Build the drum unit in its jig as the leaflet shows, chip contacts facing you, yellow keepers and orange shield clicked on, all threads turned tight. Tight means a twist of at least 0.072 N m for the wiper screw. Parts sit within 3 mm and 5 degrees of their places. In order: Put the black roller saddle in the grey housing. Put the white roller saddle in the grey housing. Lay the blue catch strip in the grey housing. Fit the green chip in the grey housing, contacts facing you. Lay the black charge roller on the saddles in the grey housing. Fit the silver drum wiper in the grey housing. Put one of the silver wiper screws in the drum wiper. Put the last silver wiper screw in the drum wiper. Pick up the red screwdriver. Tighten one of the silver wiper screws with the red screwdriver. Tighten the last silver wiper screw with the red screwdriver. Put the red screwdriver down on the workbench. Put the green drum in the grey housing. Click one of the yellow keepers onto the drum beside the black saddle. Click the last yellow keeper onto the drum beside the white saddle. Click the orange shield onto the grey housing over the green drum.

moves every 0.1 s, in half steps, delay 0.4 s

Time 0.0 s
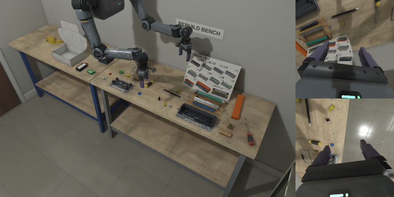C543 R493776586505600503472504404094e413727618 L572760644499600498455501589094e502714701

hold
R501498498
R503496492496494499500
R506490481492486497500
R510482470487476496500
R516474457481466494500
R520466448475458494500
R524456441470448496500
R528446435465440497500
R535434434459432497500
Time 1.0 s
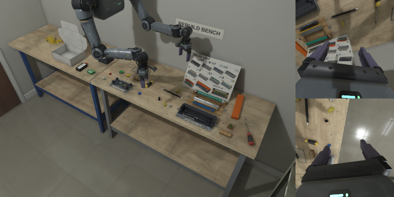C543 R495773581508600496486497401094e412727615 L572760644499600498455501589094e502714701

R539422433451424501500
R544412439446418505500
R547402446441412508500
R548396457435408512500
R547392472429406518500
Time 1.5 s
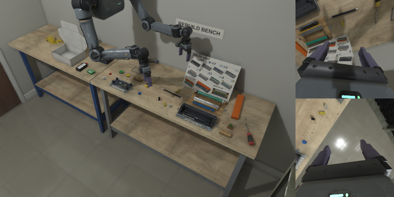C543 R503758563520593470541464416094e409724603 L572760644499600498455501589094e502714701

R544388487421404522500
R540388501415404527500e476466439
R535392509410408531500e476460439
R526394511404410534500e472450432
R513398504399416538500e468438426
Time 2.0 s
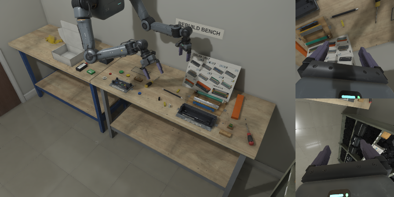C543 R516729551547570447586449509094e403717586 L572760644499600498455502589094e502714701

R501402498394424540500e464426425
R489410494393430542500e459416427
R477424492395434543500e454412436
R468440494396440546500
R458454492400446547500
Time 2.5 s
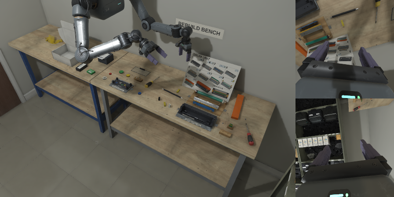C543 R522699553575542449543528586094e395701566 L571760644499600498455501589094e502714701

R449466489408450549500
R441478487414454549500
R434488484418456549500
R429496480427460549500
R427498478434466547500
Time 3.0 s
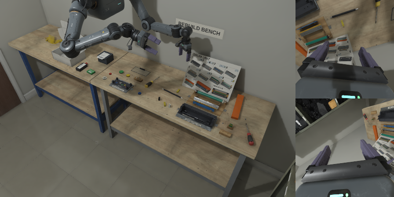C543 R515682551585534460478592532094e383681554 L572760644499600498455501589094e502714701

R426500475441470546500e453434503
R425502477449472544500
R430500477458476539500
R435502480465480535500
R441502482471484530500
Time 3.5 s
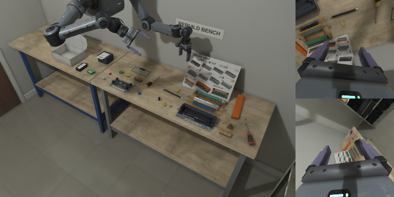C543 R494679546579549464440558445094e365655551 L572760644499600498455502589094e502714701

R451502484477488526500
R461502489485490520500
R473500493489492513500
R483500494493496508500
hold
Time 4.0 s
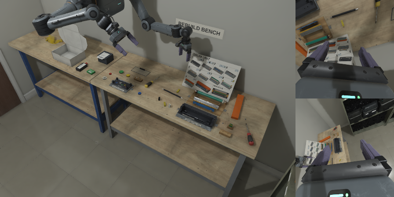C543 R477679541569560459441514421094e357646554 L572760644499600498455501589094e502714701

hold
hold
B502498501
B507493502
B512487503
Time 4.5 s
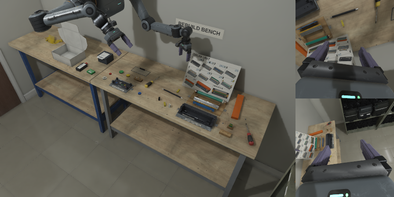C543 R470680540564564457445500417094e353643556 L572760644499600498455501589094e502714701

B517481504
R500500500 B522476505
B527471506
B531467507
B534463508
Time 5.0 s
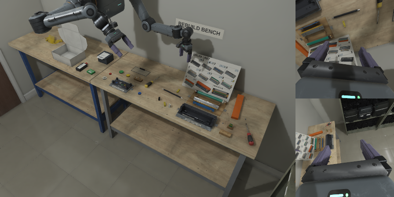C543 R472680535564564458445500416094e355643551 L573760640499600498455501589094e502714697

B537460509
B540457509
B543454510
B545452511
B547451511
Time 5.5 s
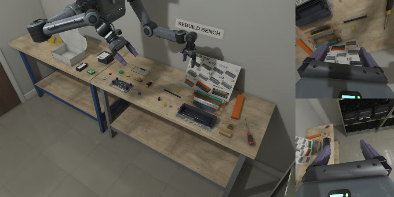C543 R481680509565564460448500415094e364643521 L579760617499600498452502588094e507714671

B547450511
B547449511
B547450511
B546451511
B545453511
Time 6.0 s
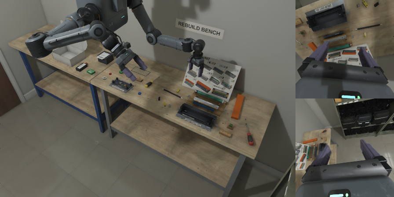C543 R494680478567564462451500413094e375643490 L587760590500600498449502586094e512714645

B543455510
B540457509
B537460509
B533464508
B529468507
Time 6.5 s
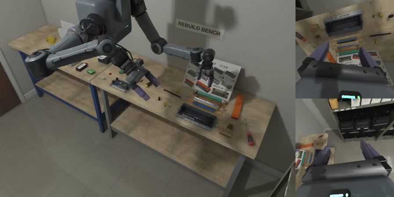C543 R511680442569564466455500411094e393643444 L599760558500600498445502583094e522714606

B525473506
B521478505
B516483504
B511488502
B506493501
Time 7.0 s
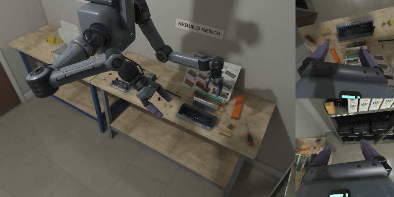C543 R522679418570564468458500409094e404643417 L607760537500600498442502582094e529714583

hold
hold
hold
hold
hold
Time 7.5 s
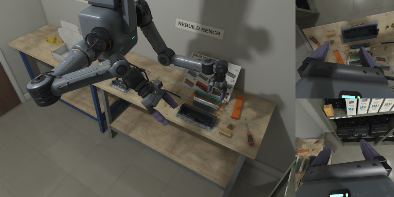C543 R526680411570564468459500409094e408643409 L609760531500600498442501581094e531714576

R500504500 L500504500
R500514500e500514500 L500514500e500514500
R500526500e500528500 L500526500e500528500
R500534500e500538500 L499534502e500538500
R500542500e500540500 L500540500e500540500
R500550500e497540501 L500550500e500542500
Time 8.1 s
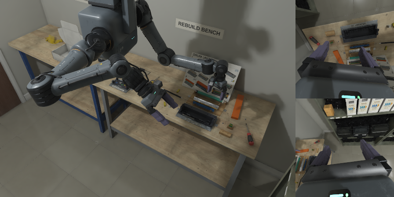C543 R526680411570564468458500409094e408644409 L609760531500600498442502581094e531715576

R500550500e496538501 L500552500e498542499
R500544500e497538501 L500544500e498540499
R500536500e500538500 L500536500e500538500
R500536500e500538500 L501536498e500538500
R500538500e500540500 L500536500e500538500
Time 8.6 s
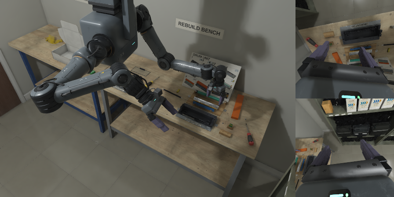C543 R526692411570564468459500409094e408654409 L609772531500600498442501581094e531726576

R500540500e500540500 L500538500e500538500
R500536500e500538500 L500538500e500538500
R500536500e500538500 L500536500e500538500
R500538500e500538500 L500538500e500538500
R500538500e500538500 L500538500e502538501
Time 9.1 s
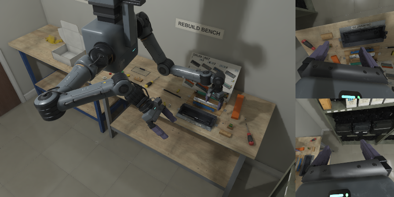C543 R526703411570564468459500409094e408665409 L609783531500600498442501581094e531737576

R500538500e500538500 L500538500e500538500
R500538500e500538500 L500538500e500538500
R500536500e500538500 L500538500e500538500
R500538500e500538500 L500538500e500538500
R500538500e500538500 L500536500e500538500
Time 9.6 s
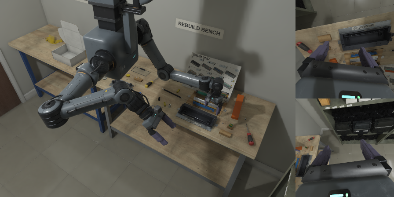C543 R526714411570564468459500409094e408676409 L609794531500600498442501581094e531747576

R500538500e500538500 L500536500e500538500
R500538500e500538500 L500538500e500538500
R500534500e500538500 L500534500e500538500
R500524500e503540499 L500524500e502538501
R500514500e503526499 L500514500e502524501
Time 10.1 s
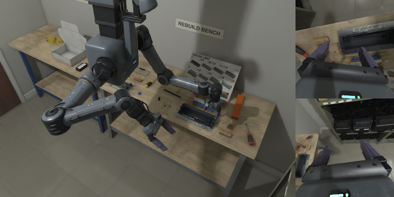C543 R526725411570564468459500409094e408687409 L609805531500600498442501581094e531758576

hold
hold
hold
hold
hold
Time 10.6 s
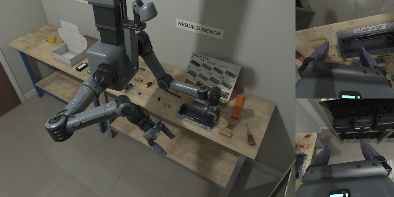C543 R526731412570564468458500409094e408694409 L609811531500600498442501581094e531766576

R500500500
L504500506501502498500
L510500514504506495500
L516500527507512492500
L521498537508518488500
L529496546511522485500
L533494553516528482500
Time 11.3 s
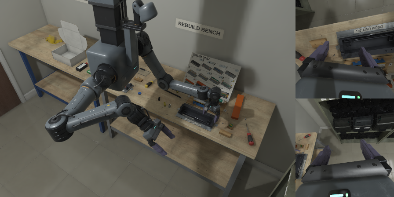C543 R526731411570564468458500409094e408694409 L610811532501600498443502582094e531766577

L534492562521534482500
L533490566523540480500
L530488567526546479500
L527486566530550478500
L523480563532552479500
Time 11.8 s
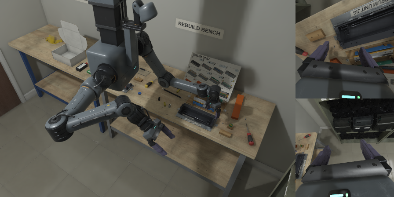C543 R526731411570564468459500409094e408694409 L617810542514599507459499591094e533767585

L516468552530554478500
L508452534527554475500
L491442514522552472500
L474436496516554472500
L466428482518562472500
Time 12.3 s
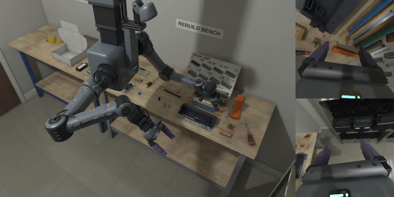C543 R526731411570564468459500409094e408694409 L625806560540589521500477597094e534768606

L473414472528572472500e515444589
L498390468542582468500e534426577
L520370473556590464500e539414566
L523364480570592460500e539406559
L513374492578588461500e534400556
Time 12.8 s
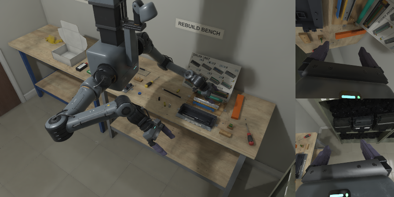C543 R526731411570564468459500409094e408694409 L620787562573569504544449574094e534757638

L499390504580580461500
L487408515579572465500
L477428526578564469500
L473442537575558472500e487410546
L468456546571552477500e478414541
